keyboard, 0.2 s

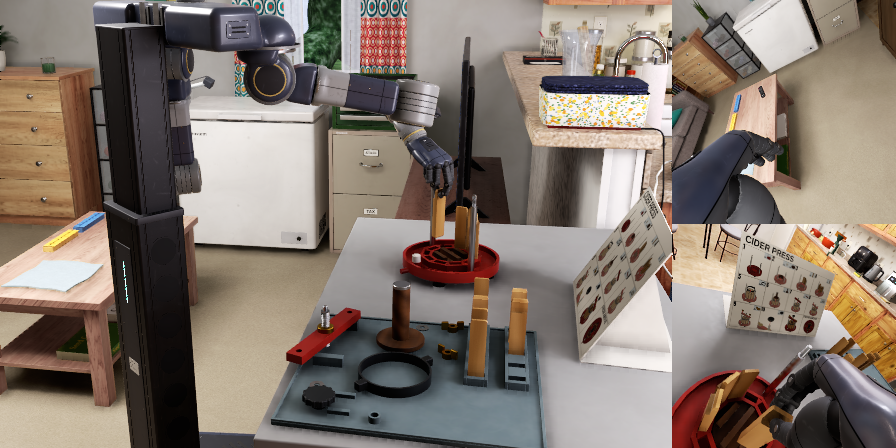R 253 507 1761, 13 99 5, 60 -4 -80, 3, tips 15 37 124, 23 54 125, 7 54 125, -10 43 56, -22 42 51. L -444 460 2133, 6 100 -7, 20 -8 -98, 96, tips 15 12 123, 21 -106 124, 4 -106 125, -13 -107 122, -28 -104 102. Base. Camera 715, 0 32 95, 100 1 0

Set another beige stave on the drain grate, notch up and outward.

R> a4 f21 w26 q2 x3
